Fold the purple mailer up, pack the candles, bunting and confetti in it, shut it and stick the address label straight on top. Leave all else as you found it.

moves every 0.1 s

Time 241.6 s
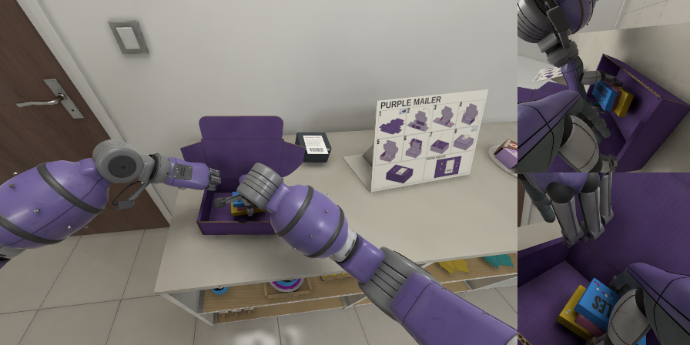C545 R491620333500600500482500598050t516512624i521577625m504578626r487577621e559592271 L460603337500585553400498504026t515474624i521433625m504433625r488432621e391568258 E500546

R500522500t500510499i500495499r500499500
R500511500t500503500i500498500m500499500
Rt500499500i500501500m500501500r500501500
Rt500499500i500501500m500502500r500501500
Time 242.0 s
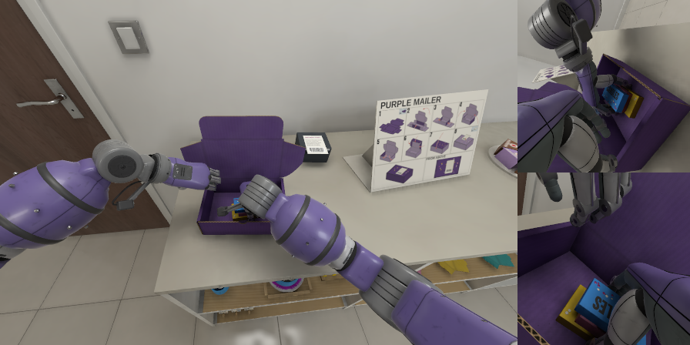C545 R491626333500600500482500598052t516511624i521578625m504578626r487577621e559594269 L460603337500585553400498504026t515474624i521433625m504433625r488432621e391568258 E500546

R500500500t500498500i500502500m500502500r500502500
Rt500498500i500503500m500503500r500503500
Rt500495500i500507500m500507500r500508500
Rt500494500i500509500m500509500r500510500
Rt499496500
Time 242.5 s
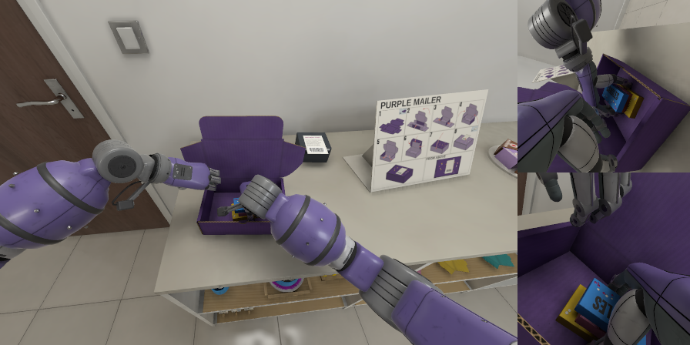C545 R492626333500600500482500598064t516506624i521585625m504585626r487585622e559594269 L460603337500585553400498504026t515474624i521433625m504433625r488432621e391568258 E500546

hold
hold
hold
R500489500t500501500e502495506
